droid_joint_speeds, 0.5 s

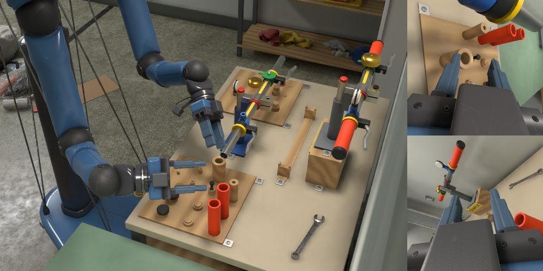R joints 40 23 94 78 -73 -8, 640 -409 225, 87 49 -4, 28 -55 -79, 46. L joints -33 19 102 14 -66 33, 575 -165 113, 55 -62 -55, -24 -75 61, 45. Torso joints 632. Base. Camera 1016 -1218 1088, -32 70 -64, 91 40 -1

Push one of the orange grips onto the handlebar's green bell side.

[0.03, -0.07, -0.22, 0.04, 0.24, -0.75, 0.51, -0.50, 0.41, -0.76, -1.36, 0.34, 0.52, 0.53, 0.000, 0.000, 0.000, 0.000]
